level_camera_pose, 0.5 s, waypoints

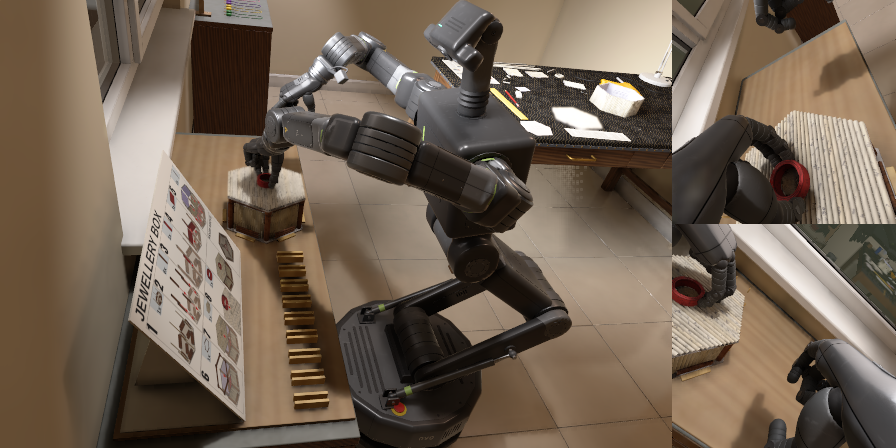R -29 597 1191, 0 100 0, -97 0 -26, 26, tips 16 18 107, 16 75 108, 6 44 74, -10 40 66, -22 39 59. L -74 647 995, 0 100 0, 50 0 -86, 38, tips 14 -20 124, 23 -72 125, 6 -74 125, -10 -43 56, -22 -42 50. Base. Camera 775, 9 61 79, 99 -14 0
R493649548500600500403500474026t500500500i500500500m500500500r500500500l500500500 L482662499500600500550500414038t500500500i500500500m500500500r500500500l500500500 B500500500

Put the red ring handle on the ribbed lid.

Rr500501499 L482662499500600500549500413047t500505500i500496500m500496500l501501501 B500499500
